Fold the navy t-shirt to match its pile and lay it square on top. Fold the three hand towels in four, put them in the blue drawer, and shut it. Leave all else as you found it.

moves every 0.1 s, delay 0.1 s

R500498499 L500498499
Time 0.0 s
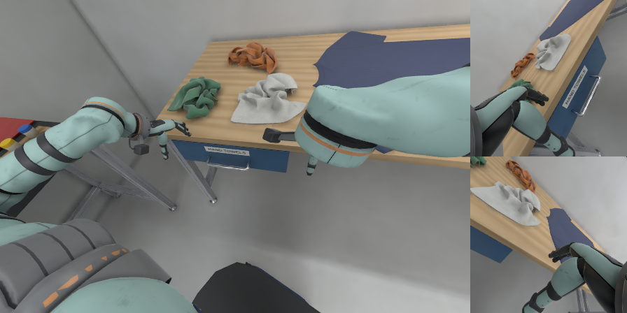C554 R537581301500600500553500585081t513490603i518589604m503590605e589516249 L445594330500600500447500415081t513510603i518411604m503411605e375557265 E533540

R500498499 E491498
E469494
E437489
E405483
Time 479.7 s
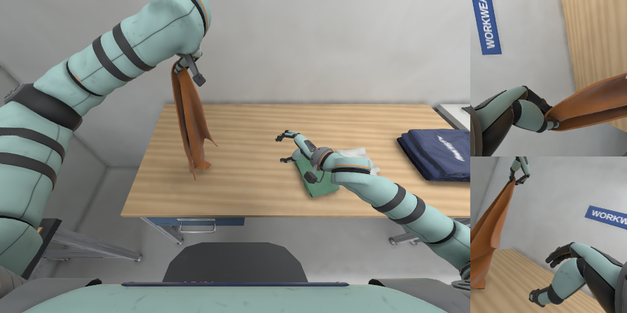C554 R540608333444576534490454588054t513506604i518573605m503573605e621598250 L468557360435571527456493410000t513469606i519458605m504459606e421550308 E500553

R471500500497510514500
R470500501496511513500
R469500502496511513500
R468500503497510514500
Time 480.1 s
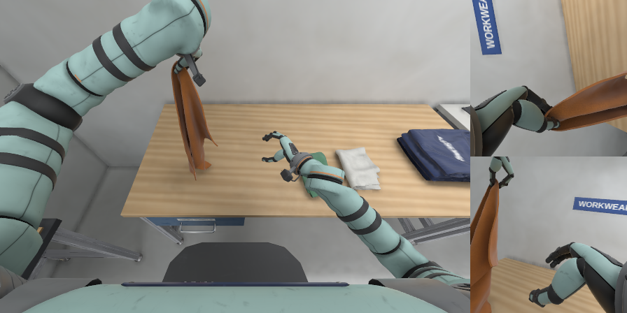C554 R527608334435565539514459590054t513506604i518573605m503573605e602616247 L468557360435571527456493410000t513469606i519458605m504459606e421550308 E500553

R466500505497510514500e445519492
R465501506496510514500e448512497
R464501507496510514500e454507501
R464501507497510514500e460504505
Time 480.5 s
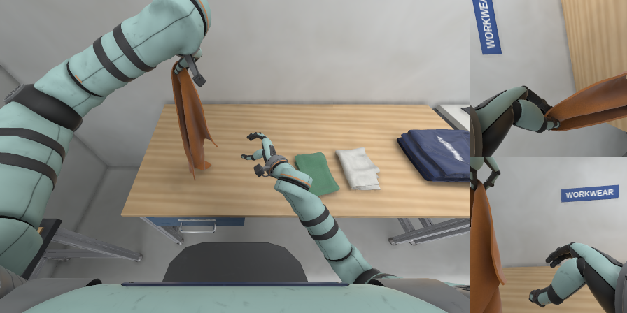C554 R513609337429553546535470589054t513506604i518573605m503573605e578625244 L468558360435571527456493410000t513469606i519458605m504459606e421550308 E500553

R470499505498508511500e470501507
R479499503498505507500e481500506
R490499501499503504500e491499504
hold
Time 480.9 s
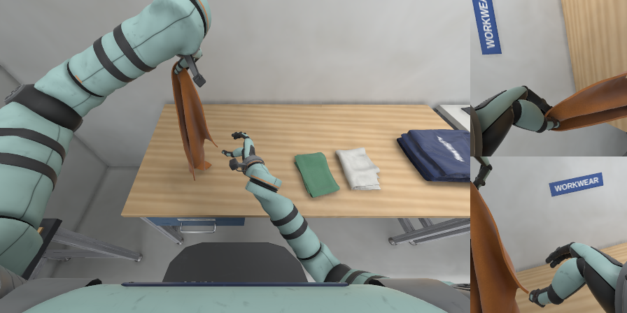C554 R500609340427543553550481585054t513506604i518573605m503573605e565626246 L468558360435571527456493410000t513469606i519458605m504459606e421550308 E500553

L501498498
R501499499
hold
R497500501
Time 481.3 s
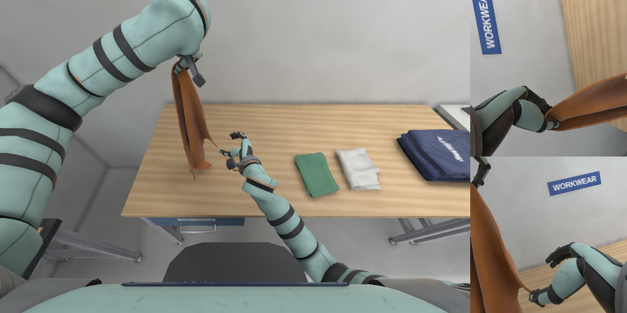C554 R499609341427542554551482584054t513506604i518573605m503573605e564626246 L468558360435571527456493410000t513469606i519458605m504459606e421550308 E500553

R494502503e501498509
R490504506e503497515
R487506508e502496518
R486507508e501495519
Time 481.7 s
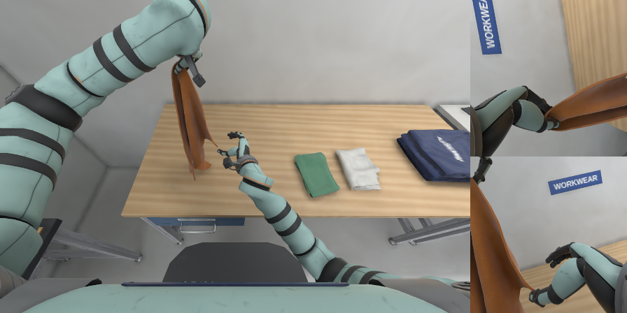C554 R496611342427542554551482584054t513506604i518573605m503573605e564625250 L468558360435571527456493410000t513469606i519458605m504459606e421550308 E500553

R486507508e500495519
R486507508e498494518
R485506507e494495515
R485506507
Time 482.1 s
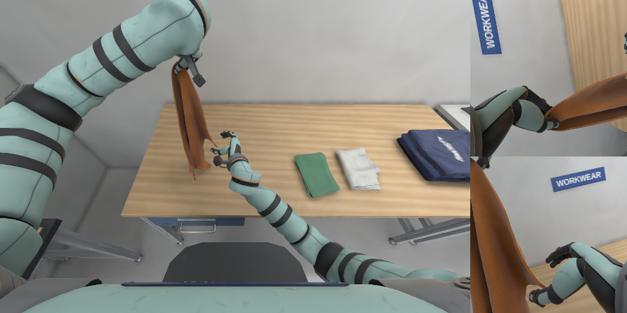C554 R489615347427542554551482584054t513506604i518573605m503573605e564623258 L468558360435571527456493410000t513469606i519458606m504459606e421550308 E500553

R486506507
R489504506
R493503504
R497501501
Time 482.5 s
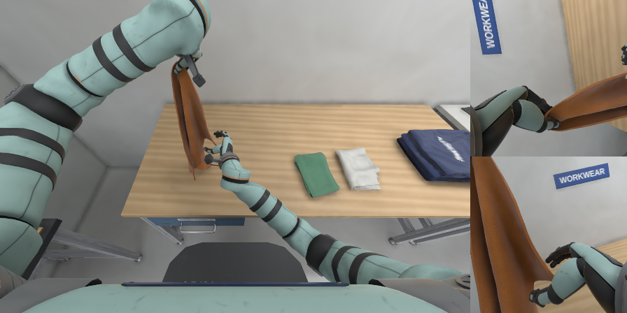C554 R483618350427542554551482584054t513506604i518573605m503573605e559622261 L468558360435571527456493410000t513469606i519458605m504459606e421550308 E500553

hold
hold
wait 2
R501499499
R502499499
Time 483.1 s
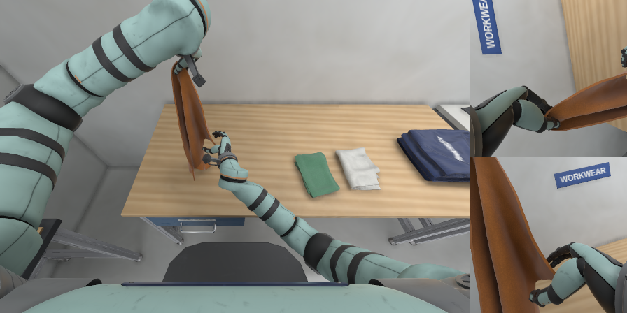C554 R482618351427542554551482584054t513506604i518573605m503573605e558621261 L468558360435571527456493410000t513469606i519458605m504459606e421550308 E500553

hold
hold
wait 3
Rt500506500i500494500m500495500
hold
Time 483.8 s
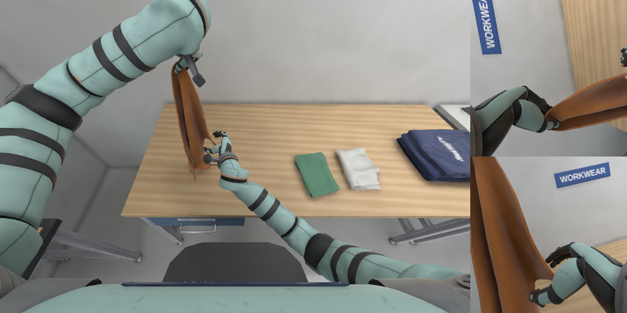C554 R483618351427542553551482584054t513506604i518573605m503573605e558621261 L468558360435571527456493410000t513469606i519458605m504459606e421550308 E500553

Rt500506500i500494500m500495500
Rt500505500i500495500m500495500
Rt500504500i500495500m500495500
Rt500504500i500495500m500495500
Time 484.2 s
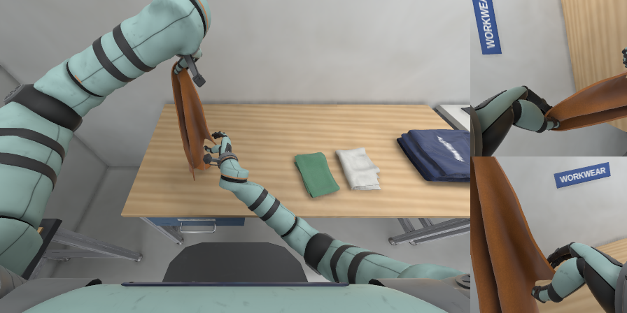C554 R483618351427542553551482584040t513513604i518565605m503567605e558621261 L468558360435571527456493410000t513469606i519458605m504459606e421550308 E500553

Rt500504500i500496500m500495500
Ri500496500m500495500
Rt500503500i500496500m500495500
Rt500503500i500496500m500495500
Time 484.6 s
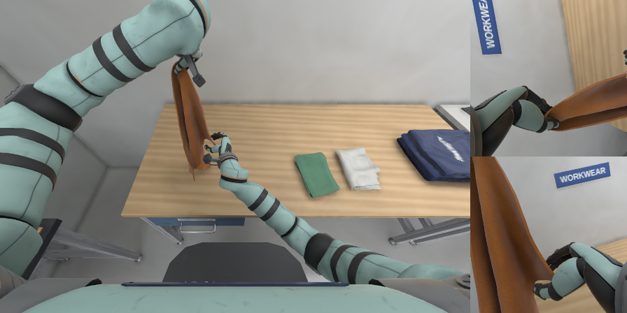C554 R483618351427542553551482584031t513517604i518560605m503560605e558621261 L468558360435571527456493410000t513469606i519458605m504459606e421550308 E500553

Rt500504500i500496500m500495500
Rt500504500i500496500m500495500
Rt500504500i500496500m500495500
Rt500504500i500496500m500495500
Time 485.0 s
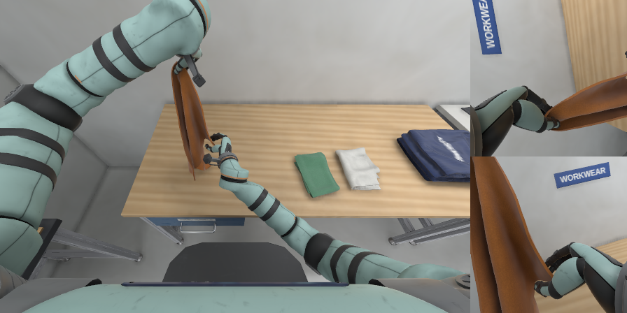C554 R483618351427542553551482584021t513521604i518555605m504554605e558621261 L468558360435571527456493410000t513469606i519458606m504459606e421550308 E500553

Rt500504500i500496500m500495500
Rt500504500i500496500m500495500
Rt500504500i500496500m500495500
Rt500504500i500496500m500495500
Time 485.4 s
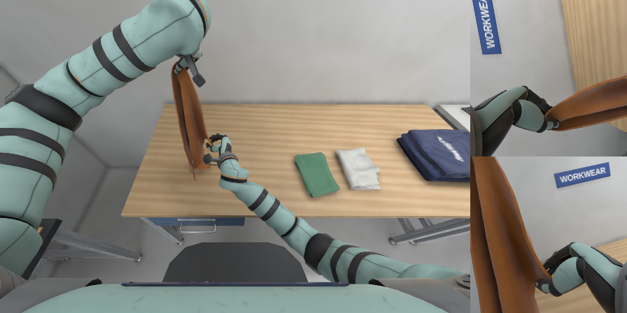C554 R483618351427542553551482584012t513525604i518551605m504548605e558621261 L468558360435571527456493410000t513469606i519458606m504459606e421550308 E500553

Rt500504500i500496500m500495500
Rt500504500i500495500m500495500
Rt500504500i500495500m500495500
Rt500504500i500495500m500495500
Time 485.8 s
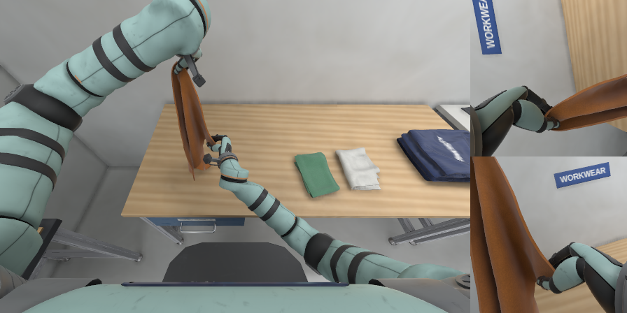C554 R483618351427542553551482584002t513529604i518546605m503543606e558621261 L468558360435571527456493410000t513469606i519458605m504459606e421550308 E500553

Rt500505500i500494499m500495500
Rt500506499i500494498
Rt500506499i500496499m500498499
Rt500509497i499494498m500496497
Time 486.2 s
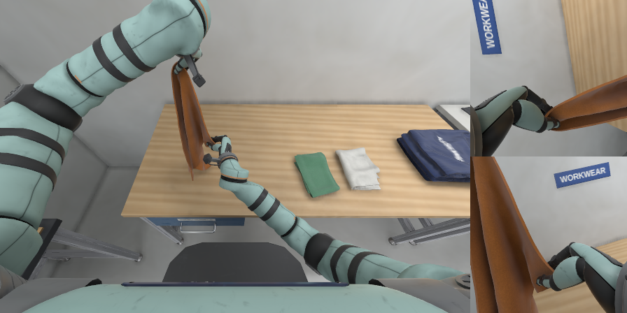C554 R483618351427542553551482584000t513529606i518543606m503540607e558621261 L468558360435571527456493410000t513469606i519458606m504459606e421550308 E500553

Rt500514495i498490496m501494496
Rt501518493i498488495m501493496
hold
hold
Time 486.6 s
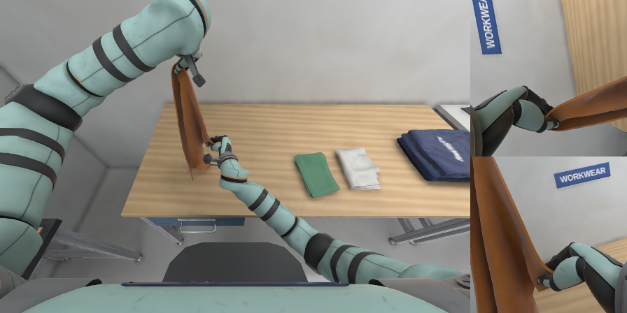C554 R483618351427542553551482584000t513531605i517543606m503539605e558621261 L468558360435571527456493410000t513469606i519458606m504459606e421550308 E500553

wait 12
R505493499500500498500 L500494498501500499500
R510488499501499496500 L499490498502500497500
R515482498502499494500 L498486497503500495500
R519477498502499492500e522494515 L497484496503500493500
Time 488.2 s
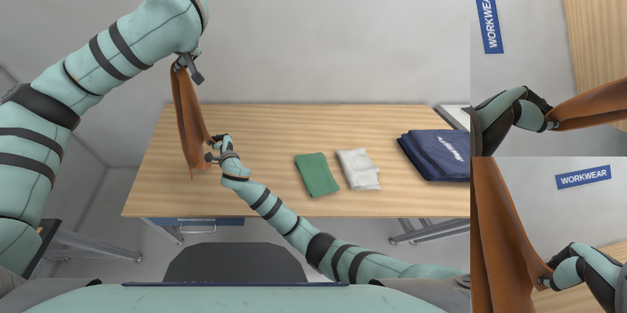C554 R485616351428544553550480584000t513531605i517543606m503538605e560621262 L468556360436572528456496410000t513469606i519458606m504459606e420550308 E500553

R520475499501498491500e529488525 L497483496503500492500
R520475499501498491500e527487523 L497484496503499492500
R520475499502498491500e520490516 L498486496503499492500
R519475499502498490500e515492512 L498486496503500492500
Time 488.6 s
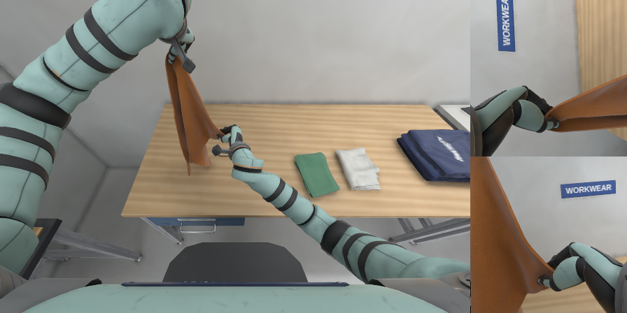C554 R493607350433552553545472585000t513531605i517543606m503538605e570618270 L466550359445577531456505410000t513469606i519458606m504459606e417548307 E500553

R519475499502498490500e513491512 L497486496504500493500
R519475499502499491500e513490512 L497487495504499493500
R518474498502499491500 L498489495503499492500
R519475499502498490500 L498490496503500492500
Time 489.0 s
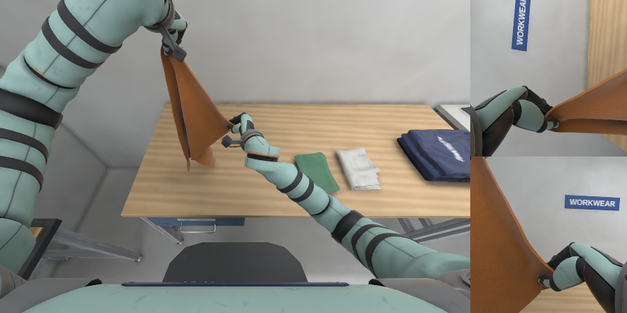C554 R502596350440560553538463585000t513531605i517543606m503538605e577614275 L465545358454581535458515411000t513469606i519458606m504459606e414548305 E500553

R519475499502498490500 L499492496504500492500
R519475499502498490500 L500495496504499491500e496511498
R519475499502498490500e513485514 L500497496503499491500
R519475499502499490500e513483514 L500497495504500491500
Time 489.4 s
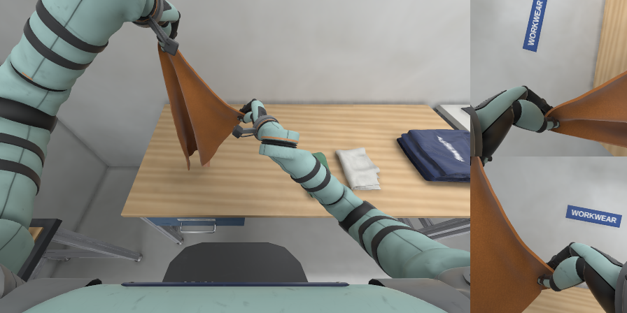C554 R510586350448567553529455585000t513531605i517543606m503538605e582609280 L465542357465585539461525411000t513469606i519458606m504459606e412550304 E500553

R519474499502499489500 L500497494504500491500
R519475499502498489500 L500498494504499491500
R518476499502498488500t501517494 L501500494504499490500
R519475499502498488500 L502502494504500490500
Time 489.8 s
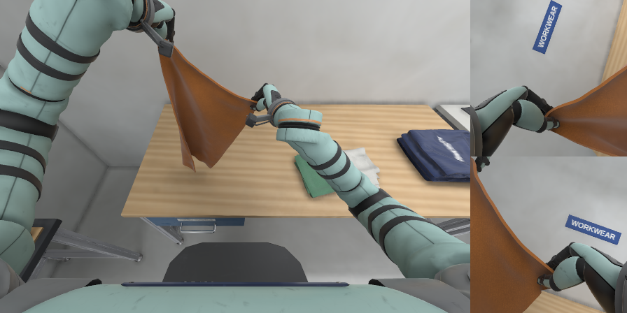C554 R519576350458573554519449584000t513531605i517543606m503538605e588602285 L465542356477587544466535413000t512469606i519458606m504459606e409554302 E500553

R519475500502498487500i499488495 L503506494505500490500
R519475500502498487500e515476512 L505509494505499489500
R518476499502498487500 L506510494504499489500
R516477499502497487500 L506511494504500489500
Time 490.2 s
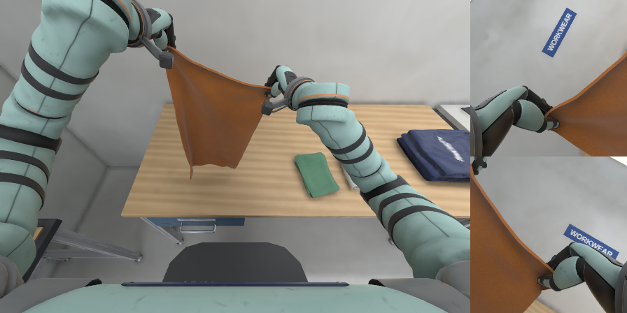C554 R528565351471578555506444583000t513531605i518543606m503538605e593593291 L467545354491586550473546416000t512469606i519458606m504459606e407562300 E500553

R515478499502497487500 L507513494505500488500
R514479499503498487500 L508514494505500489500
R511483500502498490500 L507512494504499491500
R508488500501499493500 L506509495503499494500
